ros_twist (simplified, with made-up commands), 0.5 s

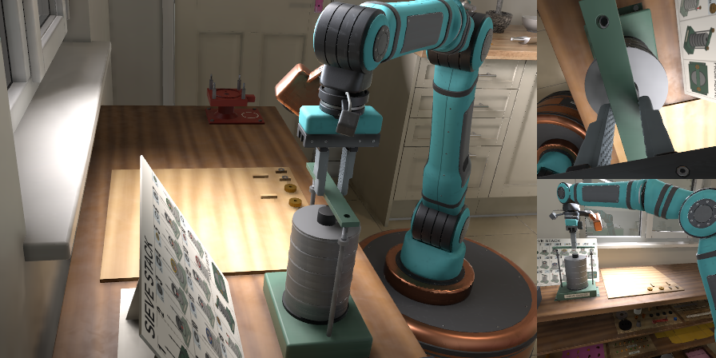R 698 434 267, 0 0 -100, 98 -19 0, 25. Camera 1098 1099 647, -37 -82 -44, -93 37 7

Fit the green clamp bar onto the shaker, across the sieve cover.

twist: {linear: {x: 0.000, y: 0.002, z: -0.014}, angular: {x: 0.00, y: 0.00, z: 0.00}}
gripper: {position: 0.017}
